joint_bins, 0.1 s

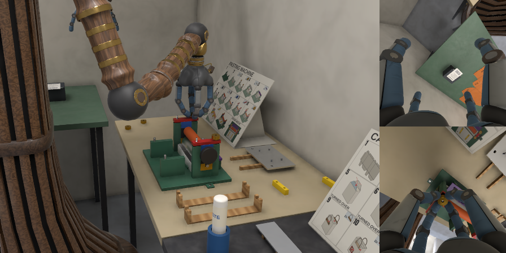R joints 57 21 -93 117 23 -114 144, 486 -74 157, 0 0 -100, -13 -99 0, 21, tips 0 -21 179, 21 0 179, 0 20 179, -20 0 179. L joints 14 93 100 130 -86 -80 -54, 204 661 382, 0 0 -100, 0 -100 0, 195, tips 0 110 179, 110 0 179, 0 -110 179, -110 0 179. Torso joints 546. Base. Camera 51 -1338 605, 30 89 -35, 95 -31 2

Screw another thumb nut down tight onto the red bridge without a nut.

126 128 130 126 128 128 138 30 128 128 128 128 128 128 128 128 128 128 128 128 128 128 129 128 129 128 128 255 128 128 128 128 128 128 128 128 128 128 128 128 129 128 128 128
